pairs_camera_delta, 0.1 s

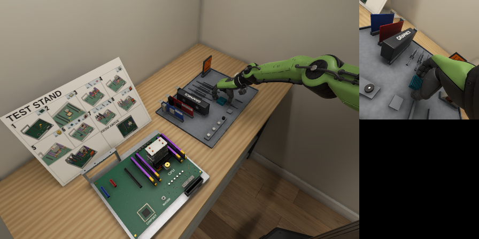R 200 -94 983, 0 63 78, -78 -48 40, 49, tips 15 15 125, 24 78 125, 6 79 125, -10 40 66. Base. Camera 730, 0 -63 -78

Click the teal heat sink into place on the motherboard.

position x=+0 y=+0 z=+0 rotation rx=+0.1 ry=+0.0 rz=-0.1 grip=-2 thumb thumb_x=+0 thumb_y=+2 thumb_z=+0 index index_x=+0 index_y=-2 index_z=+0 middle middle_x=+0 middle_y=-2 middle_z=+0 ring ring_x=+0 ring_y=+0 ring_z=+0 | base forward=+0 left=+0 turn_left=+0.0
